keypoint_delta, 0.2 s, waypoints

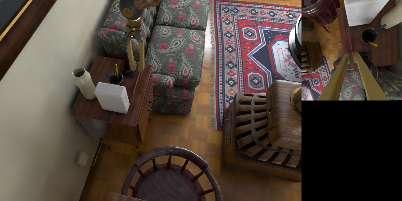R -87 800 638, -2 100 -9, -98 0 22, 14. Camera 1647, -2 88 48, 100 2 0

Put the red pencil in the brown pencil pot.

R493533472502500515502500515
